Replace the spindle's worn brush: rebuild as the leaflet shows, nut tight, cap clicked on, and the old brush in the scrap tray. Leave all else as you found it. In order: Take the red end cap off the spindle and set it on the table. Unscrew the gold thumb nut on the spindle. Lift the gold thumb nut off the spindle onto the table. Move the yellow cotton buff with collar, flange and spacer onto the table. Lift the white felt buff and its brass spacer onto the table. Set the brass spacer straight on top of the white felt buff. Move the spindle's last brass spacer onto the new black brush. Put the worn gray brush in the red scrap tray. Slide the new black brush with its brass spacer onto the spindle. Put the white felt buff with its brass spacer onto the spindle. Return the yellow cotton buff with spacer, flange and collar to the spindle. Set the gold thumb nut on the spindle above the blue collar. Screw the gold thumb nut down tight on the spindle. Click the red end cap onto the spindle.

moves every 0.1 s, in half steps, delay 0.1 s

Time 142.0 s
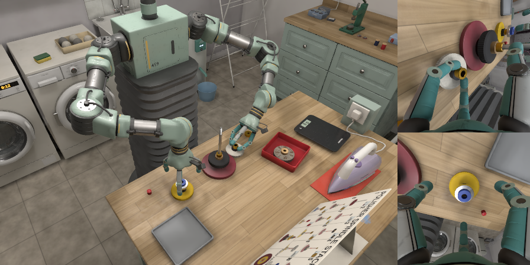C543 R483710419500600500411500454125t500429646i561535647m439535647e414635418 L541722472448567447469427439078t500593642i516493649m474485648e580660570

Li502498500m494496501
Li502498500m494496501
Li502498500m494496501
Li502497500m494496501
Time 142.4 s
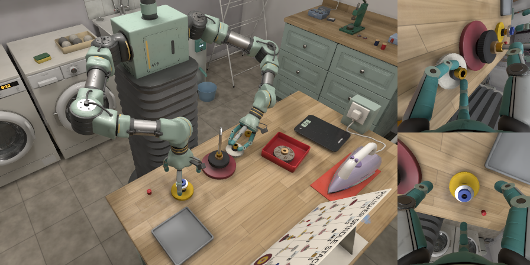C543 R483710419500600500411500454125t500429646i561535647m439535647e414634418 L541722472448567447469427439085t500593642i519491649m467481650e580660570

Lm494496501
Li502498500m494496501
Li502498500m494496501
Li502498500m494497500
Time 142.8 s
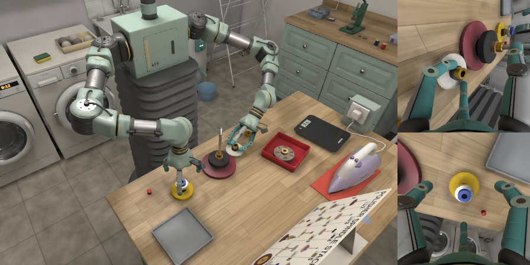C543 R483710419500600500411500454125t500429646i561535647m439535647e414634418 L541722472448567447469427439093t500593642i521488649m460476651e580660570

L499496503500502500500t500499500i504497499m489494499
L501486504497502499500i504498499m489494499
L506476504495504498500i504498499m489494499
L512470504490506497500i504498499m490494498
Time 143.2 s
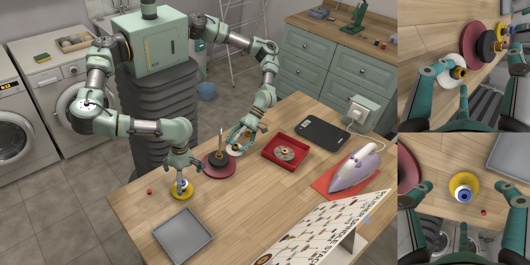C543 R483710419500600500411500454125t500429646i561535647m439535647e414634418 L541721472447566447468427440104t500592643i525486648m448470651e580660571

L515472505488510496500i505497499m491495498
L513480506i505497499m492496497
Li506497499m493496497
L501494502i507496500
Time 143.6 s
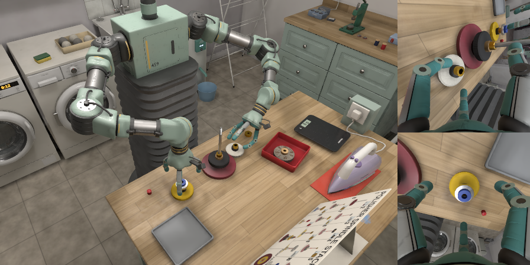C543 R483710419500600500411500454125t500429646i561535647m439535647e414634418 L544717473446564446464424446116t500592642i530482647m438464648e581659573

Lt500499501i508496500
Li508496500
Li507496500
Lt500499500
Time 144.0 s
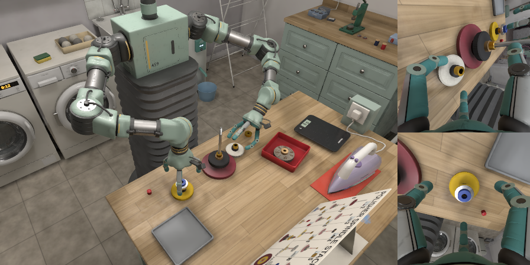C543 R483710419500600500411500454125t500429646i561535647m439535647e414634418 L544717473446564446464424446124t500591643i539478647m436463647e581659573

Lt500499500
Lt500498500
hold
hold
hold
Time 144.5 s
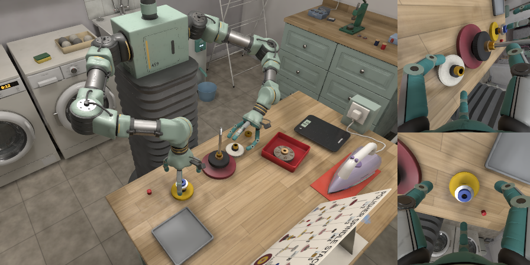C543 R483710419500600500411500454125t500429646i561535647m439535647e414634418 L544717473446564446464424446124t500589644i541476647m435463646e581659573

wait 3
L492508497
L487520490
L481530484
L481532484
L483528485
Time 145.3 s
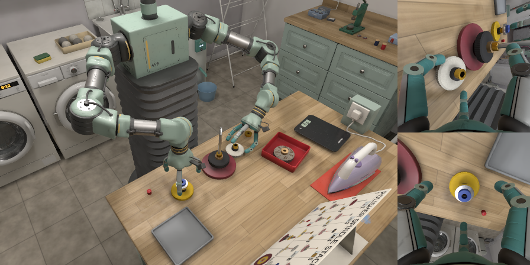C543 R483710419500600500411500454125t500429646i561535647m439535647e414634418 L542722471446564446464424445125t500589644i541476647m435463646e579662570

L485522489
L491514495
hold
hold
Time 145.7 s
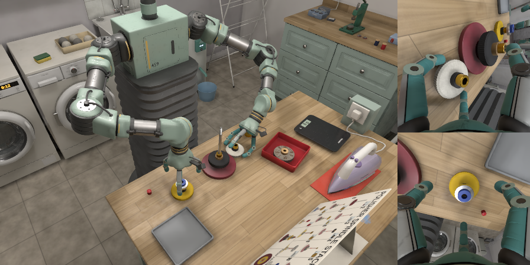C543 R483710419500600500411500454125t500429646i561535647m439535647e414634418 L540725469446564446464424445125t500589644i541476647m435463646e578664568

hold
Li495503500m505503501
Lm507504501
hold
Lm505503501
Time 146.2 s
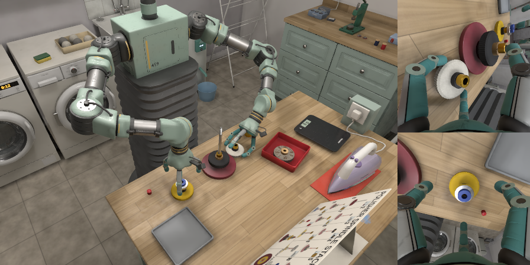C543 R483710419500600500411500454125t500429646i561535647m439535647e414634418 L540725469446564446464424446117t500589644i538478647m441466647e578664568

Li497501499m505503500
Li496502498m505503500
Li495502498m506503500
Lt500500501i493503499m508503501
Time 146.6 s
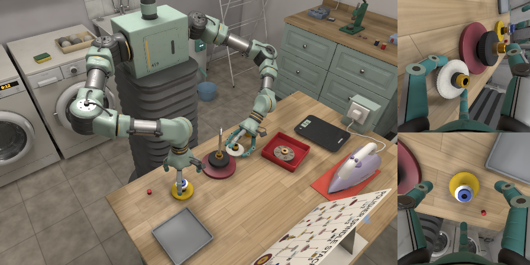C543 R483710419500600500411500454125t500429646i561535647m439535647e414634418 L540725469446564446464424446115t500589644i537480646m443468647e578664568

hold
Lt500501500i492501500m508503501
Li491500500
Li490499500
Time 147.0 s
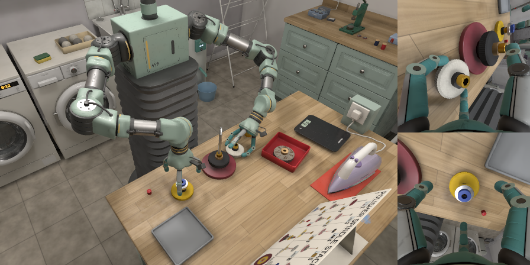C543 R483710419500600500411500454125t500429646i561535647m439535647e414634418 L540725469446564446464424446115t500589644i537480647m444468647e578664568

hold
L496494501
L499482503
L501470504
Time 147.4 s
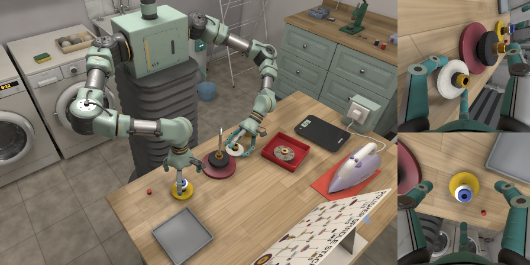C543 R483710419500600500411500454125t500429646i561535647m439535647e414634418 L540725469446564446464424446115t500590644i536478648m443469647e579664568

L502458506
L500454506
L500464504
hold
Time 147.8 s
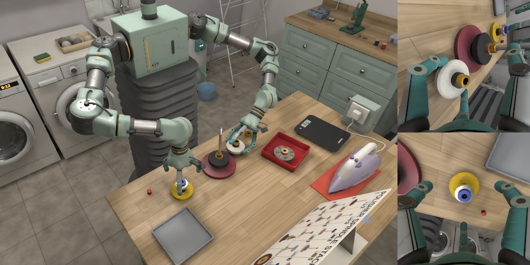C543 R483710419500600500411500454125t500429646i561535647m439535647e414634418 L541718470446564446464424446115t500590644i536478648m443469647e580660569

hold
hold
L498478501
L501456504
L511424506
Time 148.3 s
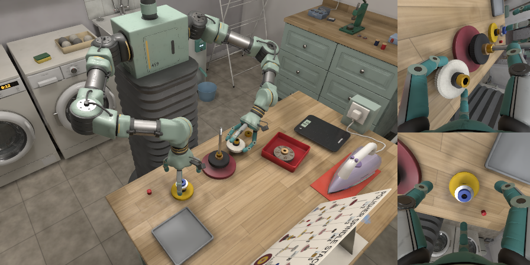C543 R483710419500600500411500454125t500429646i561535647m439535647e414634418 L541716470446564446464424445115t500590644i536478648m443469647e581659570

L522404511500502500500
L529384514
L529374512e516434513
L519368503500502500500e514434503
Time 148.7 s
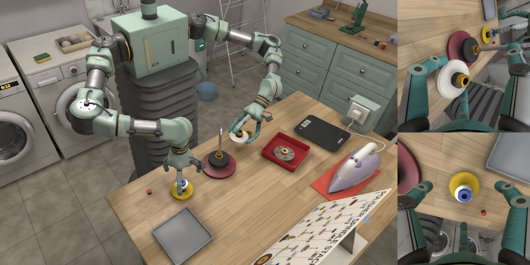C543 R483710419500600500411500454125t500429646i561535647m439535647e414634418 L545701471446564446464424446115t500590644i536478648m443469647e583650573

L504368490e511436485
L483370474500504500500e508444465
L468374463e505444447
L456380453500504500500
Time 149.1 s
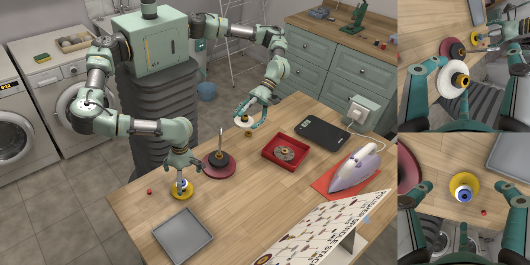C543 R483710419500600500411500454125t500429646i561535647m439535647e414634418 L545679469445564446463424446115t500590644i536478648m443469647e585639570

L445390449500504500500
L431412439
L414440431
L405478428500502500500
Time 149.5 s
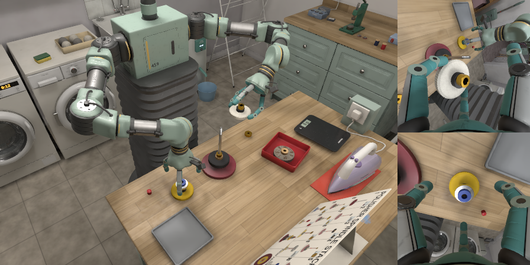C543 R483710419500600500411500454125t500429646i561535647m439535647e414635418 L536662460444564448462424447115t500590644i536478648m443469647e584631557

L405506430
L428528449
L453536469
L481528490
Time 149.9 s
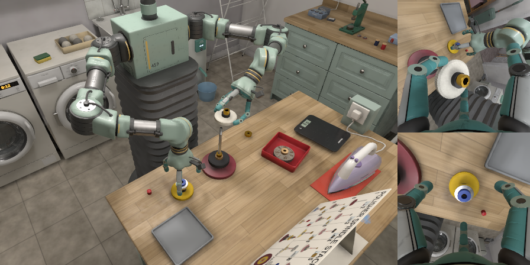C543 R483710418500600500411500454125t500429646i561535647m439535647e414635418 L522663448444565449462424447115t500590644i536478648m443469647e580632544

hold
hold
hold
hold
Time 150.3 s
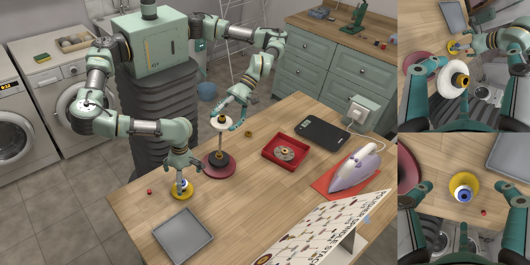C543 R483710419500600500411500454125t500429646i561535647m439535647e414635418 L521666448444564448462424447115t500590644i536478648m443469647e580634544

L496506501
L496516501
L496524501
L497526503
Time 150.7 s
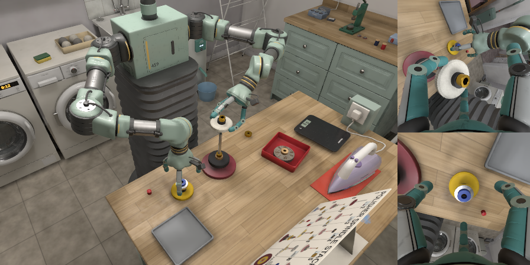C543 R483710419500600500411500454125t500429646i561535647m439535647e414635418 L520668448444564448462424447115t500590644i536478648m443469647e580635544

L497532503
L497540503
L499542503
L499540503
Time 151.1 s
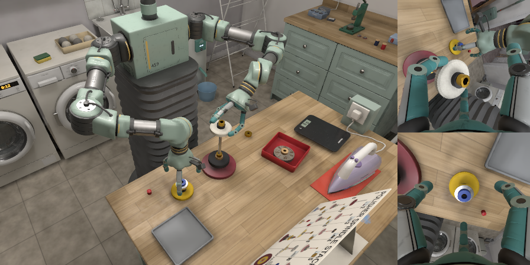C543 R483710419500600500411500454125t500429646i561535647m439535647e414635418 L520675448444564448462424447115t500590644i536478648m443469647e580639544

L499532503
L499526503
L497516503
hold
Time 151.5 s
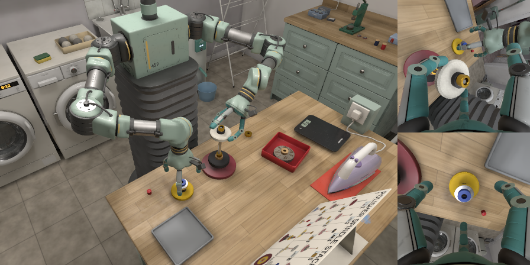C543 R483710419500600500411500454125t500429646i561535647m439535647e414635418 L520680448444564448462424448115t500590644i536479648m443469647e580642544

hold
hold
L497520503
L499544503
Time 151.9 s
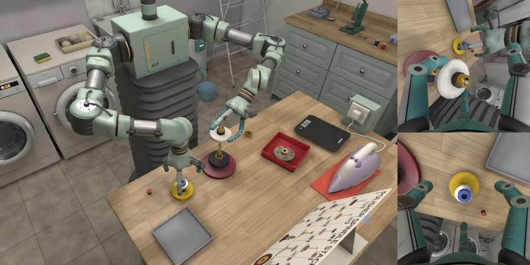C543 R483710419500600500411500454125t500429646i561535647m439535647e414635418 L520681448444564448462424448115t500590644i536479648m443469647e580642544

L499580503
L498600501
L499600503
L499584503500500500500
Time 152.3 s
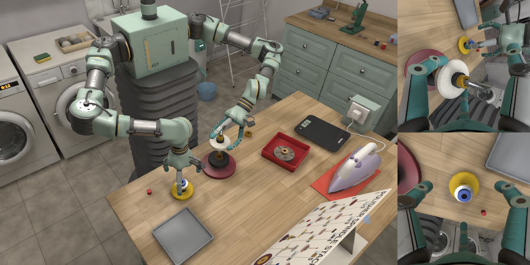C543 R483710419500600500411500454125t500429646i561535647m439535647e414635418 L520696447444564448462424447115t500590644i536479648m443469647e578651544

L499558503
L497540503
L497522503
hold
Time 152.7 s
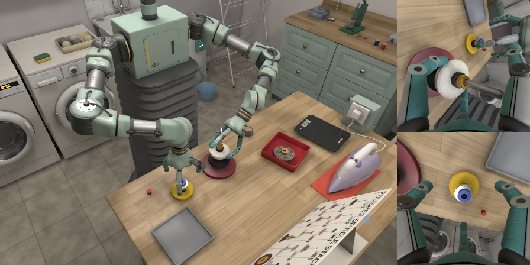C543 R483710419500600500411500454125t500429646i561535647m439535647e414635418 L520705447443564448462424448115t500590644i536479648m443469647e576656544

hold
hold
Li509494500m496498500
Li510493501
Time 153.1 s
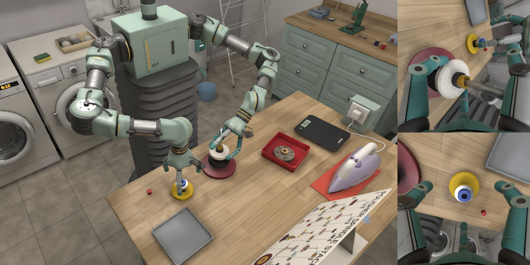C543 R483710419500600500411500454125t500429646i561535647m439535647e414635418 L520705448444564448461424448116t500590644i537479648m443469647e576656544

L498498501m496497500
Li506497500m496497500
Li500500499m496496500
hold
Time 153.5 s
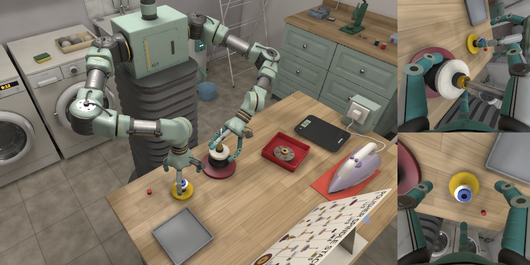C543 R483710419500600500411500454125t500429646i561535647m439535647e414635418 L520705447444564448462424447128t500590644i545473648m436464647e576657544

Li498501499m498498499
Lt500499500i499501499
hold
hold
Lt500499500
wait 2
R499512503t500506500i495497500m504498500 L507488512
R499532503 L519476520
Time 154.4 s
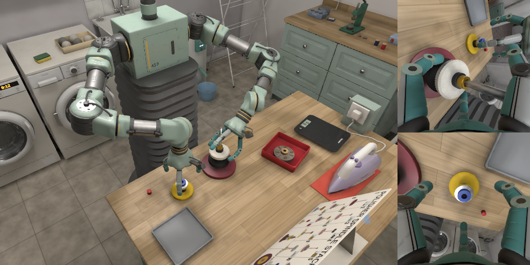C543 R483710419500600500411500454122t500431646i560535647m440534647e414635418 L521705448444564448462424447126t500588644i544475647m435463646e576656544

R497560503 L533462534
R497576503t500502500i495497500m504498500 L545454542e522468545
R498576501i495497500m504498500 L556448555
R498564501t500502500i495497500m504498500 L563446561
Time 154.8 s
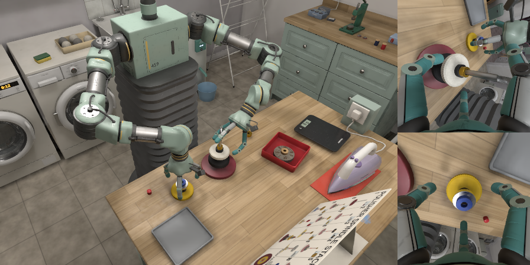C543 R483722419500600500411500454110t500436646i554531646m445532647e415642418 L528698454444564448462424447126t500588644i544475647m435463646e580652552

R498548501t500503500i495497500m504498500 L554454556
R497534503t500504500i495497500m504498500 L540464542
R499518503t500504500i495497500m504497500 L520480524
Rt500504500i495497500m504497500
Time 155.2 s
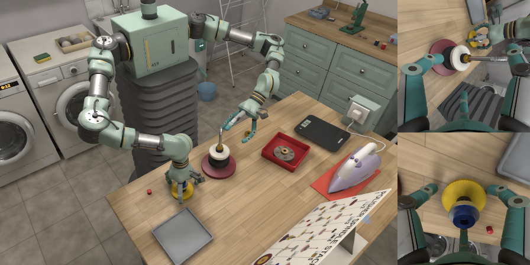C543 R483729419500600500411500454100t500440646i548528646m450529647e416646419 L536692462444564448462424448126t500588644i544475647m435463646e583648561

R498500501t500503500i495497500m504497500 L501496504
Rt500504500i495497500m504498500
Rt500504500i495497500m504498500
Rt500504500i500501500m504498500
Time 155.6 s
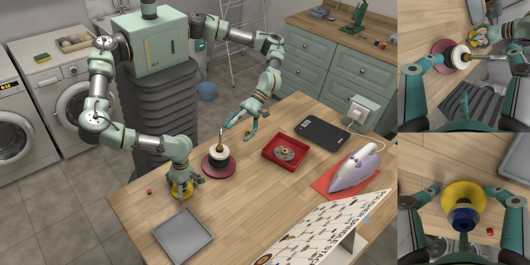C543 R483730418500600500411500454090t500444646i544525646m454526647e416646419 L536692462444564448462424447126t500588644i544475647m435463646e583647562

Rt500504500i501501500m504498500
Rt500504500m504498500
Rt500505500m500499500
Rt500501500i499500500
Rt500506500i491495500m509495499
Rt500513499i483490498m518490497
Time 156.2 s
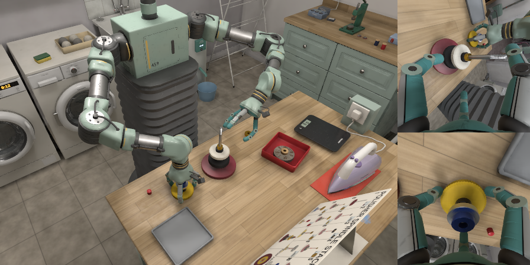C543 R483730419500600500411500454083t500450647i542525647m457525647e416646419 L536692462444564448462424447126t500588644i544475647m435463646e583647562

Rt500518497i477487495m524486494
Rm523487495
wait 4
R498496501
hold
hold
R499474503 L502502510506490500500t500483503i496502500m508504500
R500448504 L506508521513476501500t500479503m511506500
R508410510 L515516537524458501500t500481502i496503500m511506500
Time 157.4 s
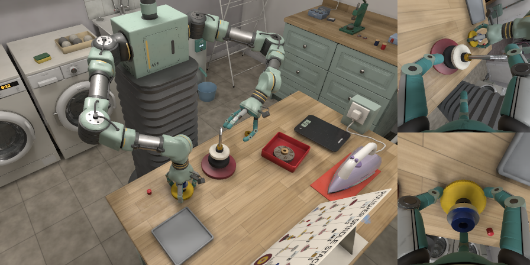C543 R483728419500600500411500454082t500450646i542525646m458525646e416644419 L537692462445565448463425445116t500578646i542476647m439465647e583647563

R516384517 L519522548534442504500t500487500i496503500m511506500
R528366528 L525526557540432503500t500490500i496503500m511506500
R533360534 L527530558543428505500t500491500i496502500m511506500
R539362538 L529530557544426502500t500490500m511506500
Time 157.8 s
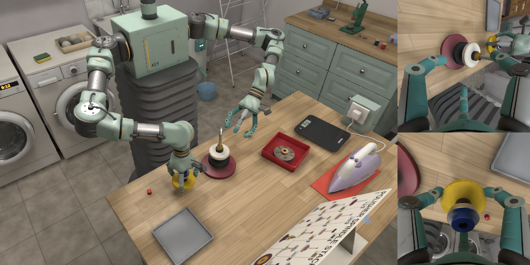C543 R486710421501600500411500454082t500451646i542525646m458525646e417632418 L541697470461575446486437423089t500560647i538479647m453473646e584643569

R541362538 L528532555545426504500t500489500m510506500
R541364538 L528530554544424502500t500490500m504503500
R541364539 L528530555545424504500t500489500m504502500
R546370544 L528530555544426502500t500498499i495503499m504502499
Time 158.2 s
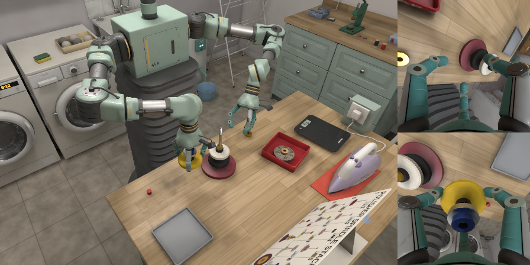C543 R493687427500600500411500454082t500451646i542525646m458525646e424619419 L547703480481587454524459412072t500547647i536479647m462478647e585641571

R554378554500498500500 L527530556545426504500t500494499i489506498m513507498e499492475
R570404567 L528530554544426502500t500498500i498501500m502501500e499492470
R586434580 L530530553544426502500t500490499i494503499m507504499e499494470
R598468590 L530532553544428502500t500499500i506496501m495497501e498498468
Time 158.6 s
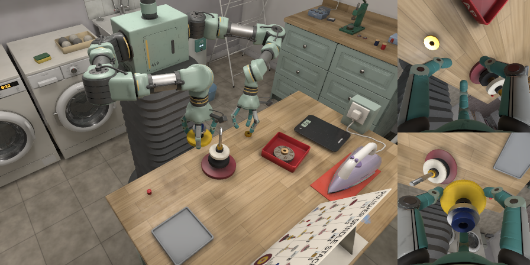C543 R503668437500600500411500453082t500451646i542525646m458525646e436607424 L552709489496596473561481423058t500541646i530483646m469482646e585640567

R598492590 L529532551542432503500
R576514571 L523524542536442503500i506497501
R546528546 L517516532527458502500
R517526521 L505506517515476500500
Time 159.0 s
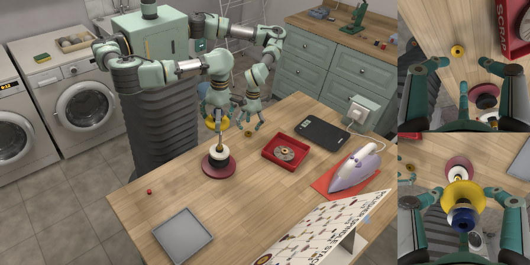C543 R519667450500600500411500453082t500451646i542525646m458525646e452608431 L558714498500600495586498449064t500540646i534480647m466480646e584640564

L498502507
R496502501
hold
hold
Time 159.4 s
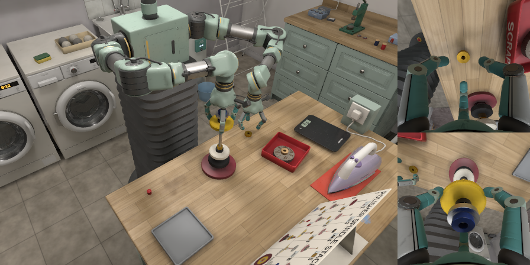C543 R520670452500600500411500454082t500451646i542525646m458525646e453610431 L558715499500600500590500456064t500540646i535480647m465480646e584641563

R498506501
R498516501i478489495
R496524500
R496526500
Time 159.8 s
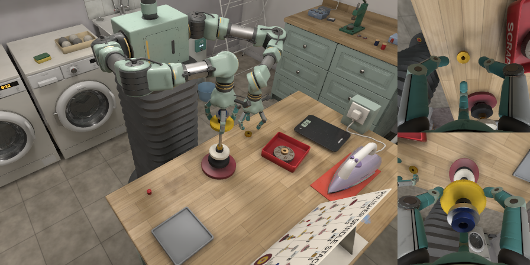C543 R521672452500600500411500453082t500451646i541525646m458525646e453611431 L558715500500600500590500456064t500540646i535480647m465480646e584641563

R496532500
R496540500
R496542501
R496538501
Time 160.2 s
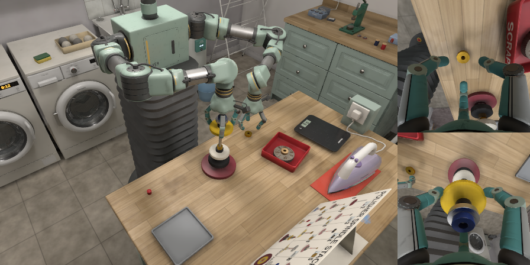C543 R521678452500600500411500454082t500451646i541525646m458525646e453616430 L558715500500600500590500456064t500540646i535480647m465480646e584641563

R496532501
R496526501
R496516501
hold
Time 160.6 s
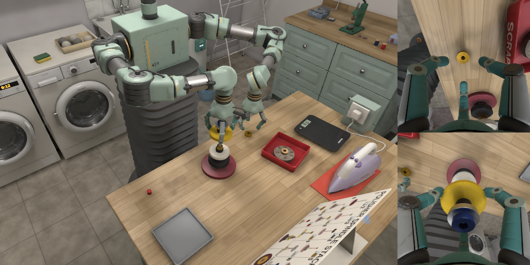C543 R521684452500600500411500454082t500451646i541525646m458525646e453619430 L558715500500600500590500456064t500540646i535480647m465480646e584641563

hold
R496496501
hold
R496500501
R496518501
R496540501
